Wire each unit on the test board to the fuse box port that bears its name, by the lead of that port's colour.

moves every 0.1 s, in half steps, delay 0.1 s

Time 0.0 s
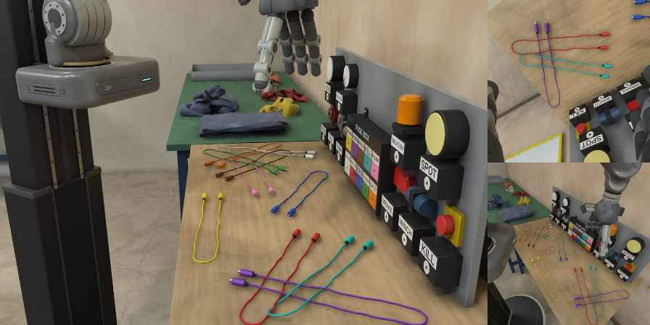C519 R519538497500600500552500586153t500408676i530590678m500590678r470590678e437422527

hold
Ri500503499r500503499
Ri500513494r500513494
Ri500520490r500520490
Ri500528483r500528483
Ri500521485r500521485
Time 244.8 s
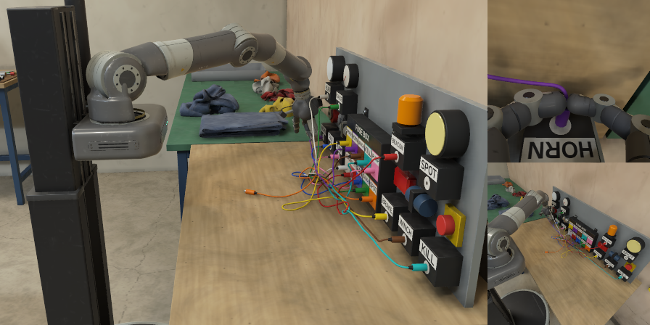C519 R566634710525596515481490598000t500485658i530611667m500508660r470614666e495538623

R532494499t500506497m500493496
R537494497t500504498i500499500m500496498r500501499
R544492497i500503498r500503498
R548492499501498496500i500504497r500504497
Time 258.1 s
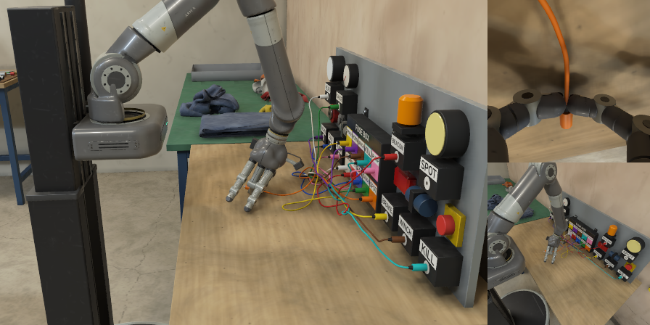C519 R508640596469594511454495411000t500485656i530616664m500508658r470613667e493485577

R514430456500526500500t500505499i500492505m500493497r500497502
R519432443498536499500t500504499i500492505
R524438436498542499500t500505498i500492505m500492496
R526444431496544499500t500507497i500492505m500489495
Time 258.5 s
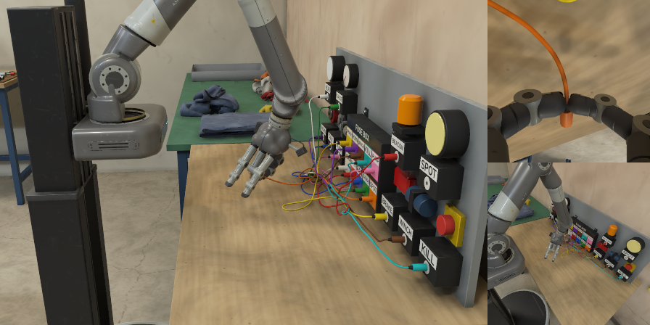C519 R512626586473595516436495424001t500485657i530607670m500509659r470605672e484475571

R525448428496544499500t500508496i500492505m500488493e463470462
R525452428496544499500t500509495m500486492
R528458425496546500500t500510495i500497501m500485491
R531466424497546501500i500499500
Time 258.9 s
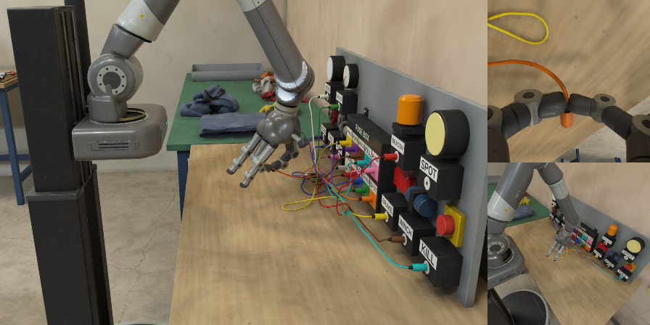C519 R518614570481596522414494450000t500485657i530599675m500509659r470605672e475468563

R531474424499546502500i500499500
R530476421499548502500i500497501
R530478421497548501500
R530478421498546499500
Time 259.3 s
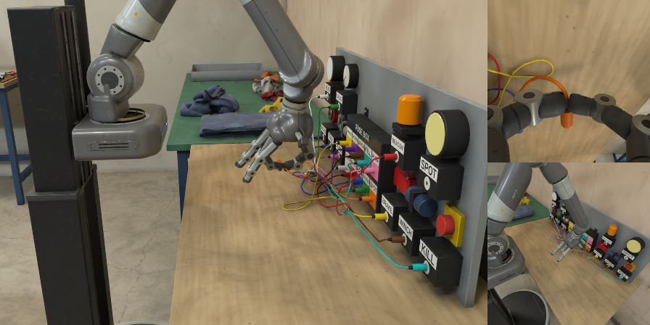C519 R525608551490596527401492489000t500486657i530595676m500509659r470605672e473466556

R532480420500546500500
R532480420499548502500
R534480421499548502500
R533480423500546500500
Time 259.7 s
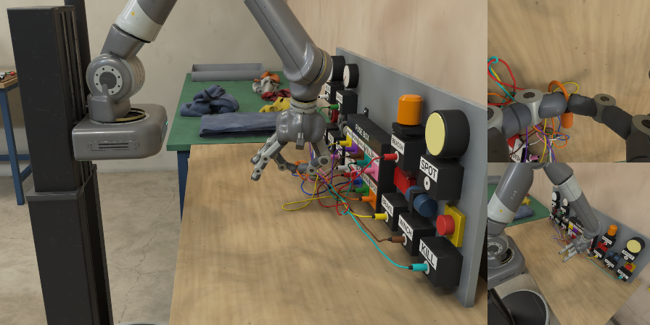C519 R532604536498596529403492521000t500486657i530595676m500509659r470605672e474467553

R532482420500546500500e507508475
R534484421500548500500
R535484419500548500500
R536486422500546500500
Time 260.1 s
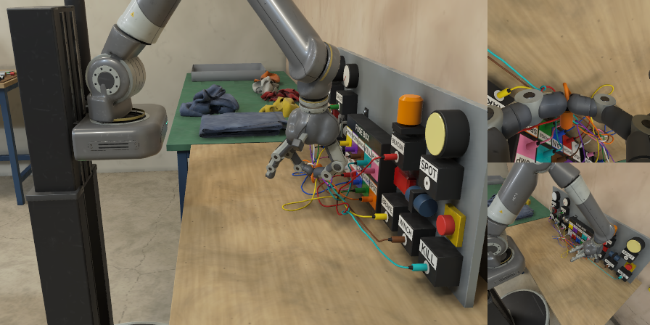C519 R541599516509596528419490558000t500486657i530595676m500509659r470605672e477470547

R536486422500546500500
R538486422501548498500
R540486421501548498500
R540488421501546496500
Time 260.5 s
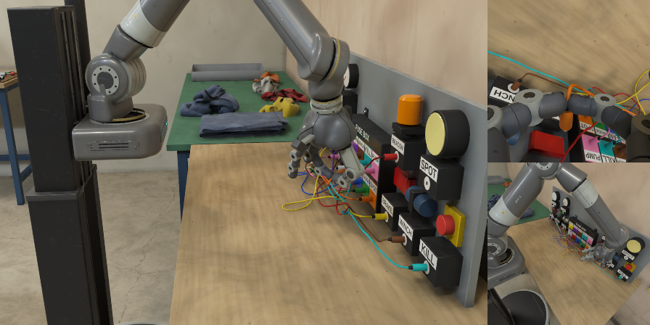C519 R548597501517595525441490580000t500486658i530595676m500509659r470605672e481474544

R543490424501544496500
R546490430501542498500
R548492441501536498500e541540505
R548496452499528497500e551548517
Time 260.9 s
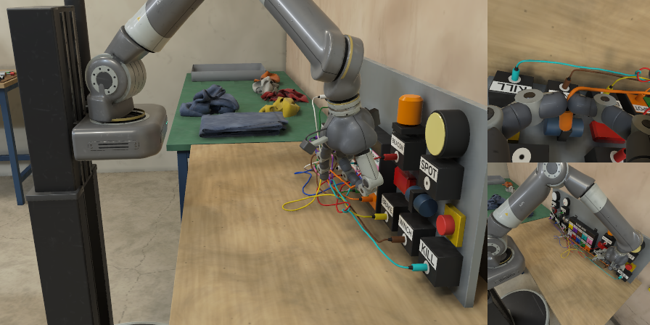C519 R560594483526595519473488596000t500486658i530595676m500509660r470605672e489483541

R545500466498516499500e547546518
R537502480498506499500e536540512
R525502490e524528509
Re509512504
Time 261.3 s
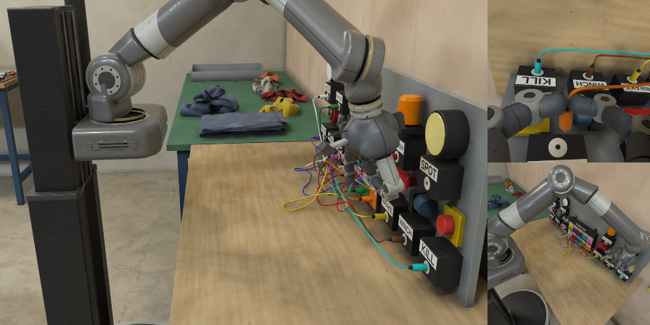C519 R567595479527595516481489598000t500486658i530595676m500509660r470605672e497490543

R501500498
hold
hold
R506500500
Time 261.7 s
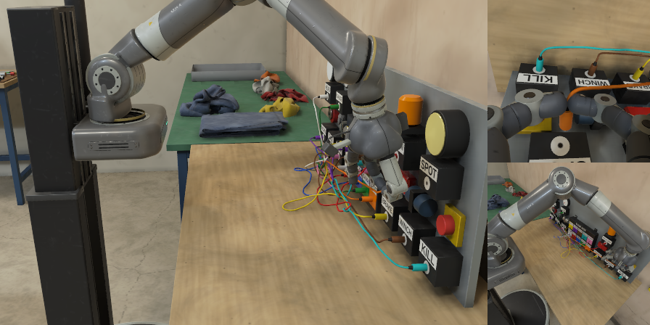C519 R568595478528595516481489598000t500486658i530595676m500509660r470605672e498492543

R515498499
R522498498e516520504
R528500500e522530510
R529500502e519526507
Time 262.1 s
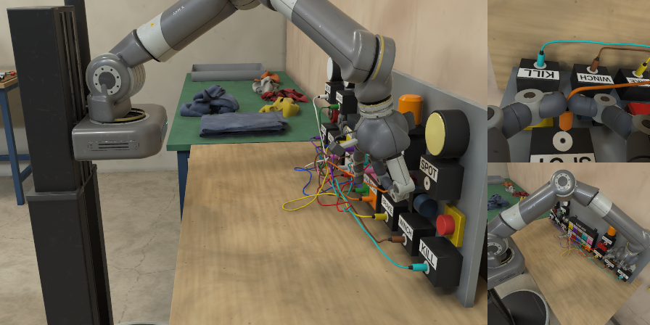C519 R572595478528595516481489598000t500486658i530595676m500509660r470605672e500494544

R525500501e511518500
R520498499e506510496
R516498502
R516494504
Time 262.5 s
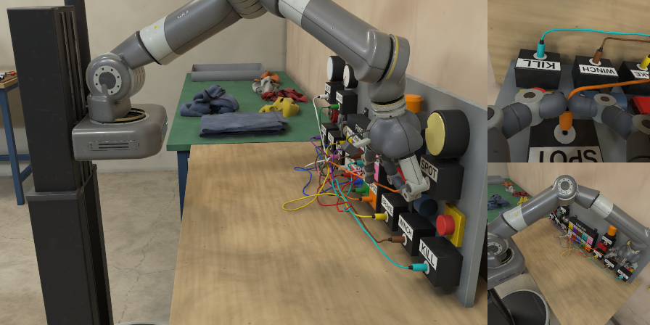C519 R578594479528595516481489598000t500486658i530595676m500509660r470605672e503499544

R515488506e507510509
R519488507e510514512
R524492511500498500500e509514510
R526494510e507514503
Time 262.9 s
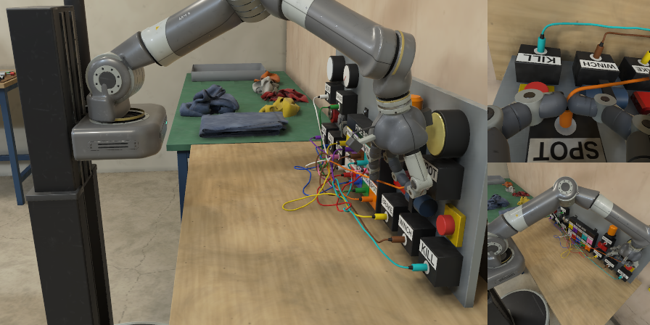C519 R580593479527595515481490598000t500486658i530595676m500509660r470605672e505502545

R531494509
R529498509
hold
R520496510
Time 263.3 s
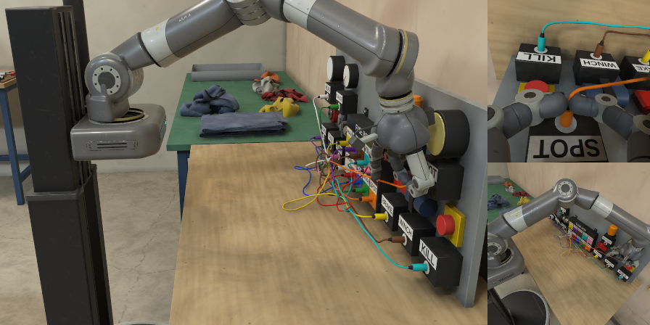C519 R580593479527595515481490598000t500487658i530595676m500510659r470605672e506503545

R511496511
R502498507
R494498504
R494498504
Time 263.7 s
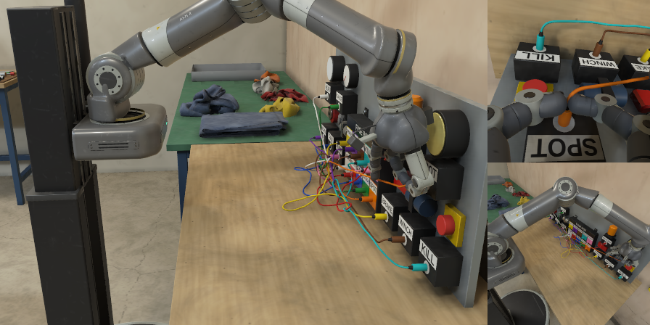C519 R580593480528595516481490598000t500486658i530595676m500509659r470605672e505501546

hold
hold
R498498499
Rm500484491r500504498
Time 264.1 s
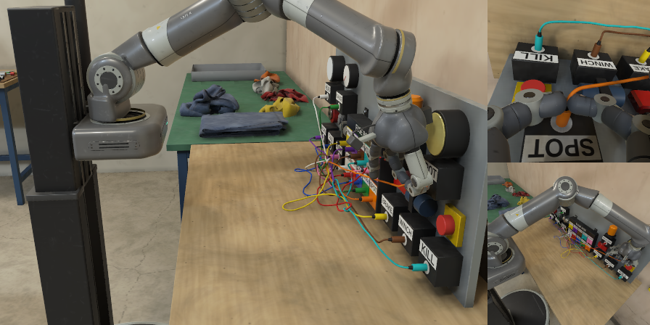C519 R580592480527595516480489597000t500486658i530595676m500509659r470605672e505501546

R496498499t500506495i500508496m500490494r500505496
R496498500t500499498i500517491m500501499r500508494
R494494500t500494500i500522487m500509501r500515489
R494490500t500494500i500519487m500510501r500513490
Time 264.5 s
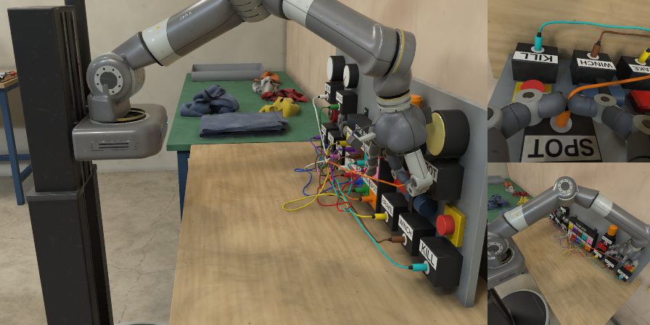C519 R580592480527595516480489597002t500485658i530607670m500510659r470612667e505501546

R490476498i500514489m500510500r500510491
R487462501m500504500
R470448506498498499500m500501500r500503497
R451438511498494499500i500502498m500499500
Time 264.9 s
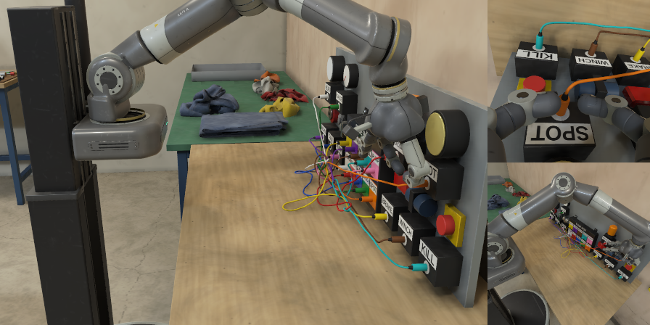C519 R577586480527595516480490597017t500480658i530623658m500520660r470623658e503498547

R436426523497490497500
R428420533497486497500
R425418540494482498500
R424420544494480498500
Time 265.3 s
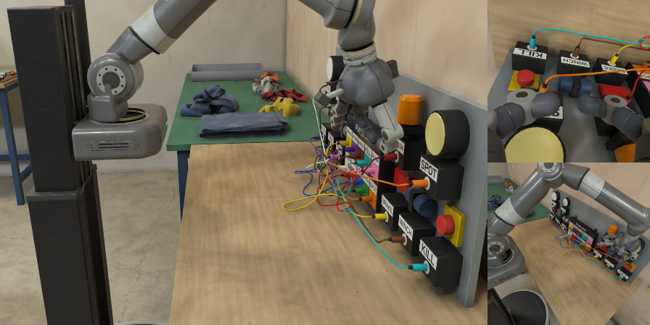C519 R561568487529594515470495595017t500479658i530625657m500519660r470625657e488478557

R425424545497480497500
R431428542497482497500
R444440536496484499500
R454452532498486499500
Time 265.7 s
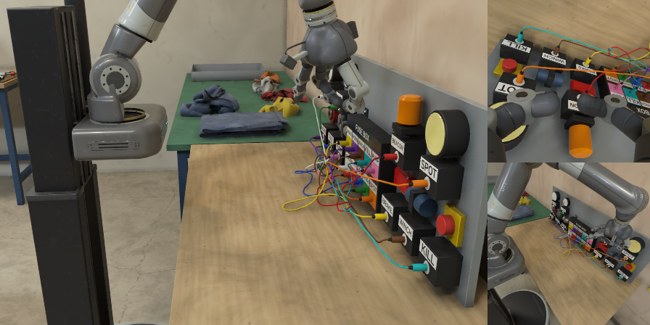C519 R546552496531594515457499590017t500479658i530625657m500519660r470625657e468464563

R466464523498490499500
R477476517500494500500
R488488508
hold
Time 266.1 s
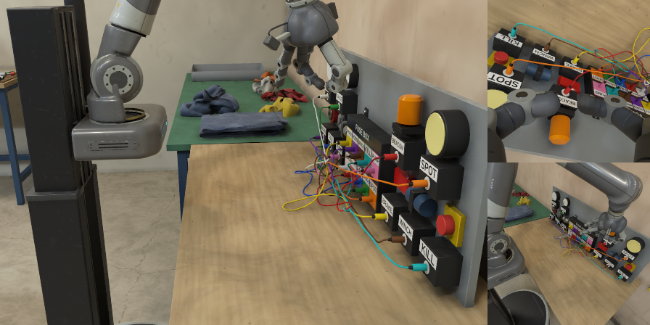C519 R540547500531594516453500588017t500479658i530625657m500519660r470625657e459459563

R500500500
hold
hold
hold
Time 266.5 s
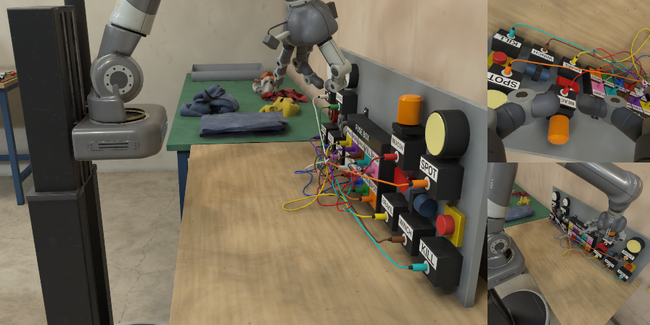C519 R540547500531594516453500588017t500479658i530625657m500519660r470625657e459459563

hold
hold
hold
hold
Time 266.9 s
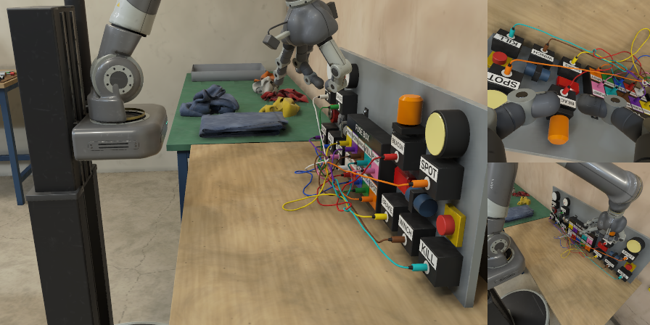C519 R540547500531594516453500588017t500479658i530625657m500519660r470625657e459459563

hold
hold
hold
hold
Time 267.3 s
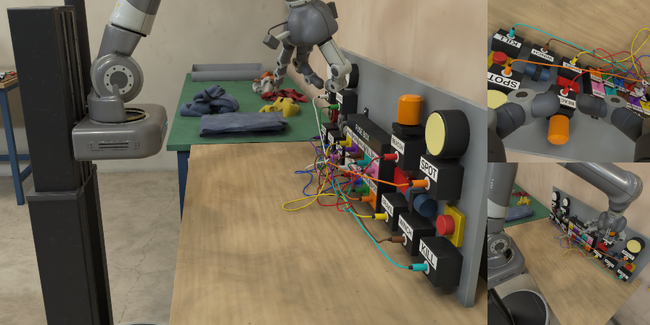C519 R540547500531594516453500588017t500479658i530625657m500519660r470625657e459459563

done
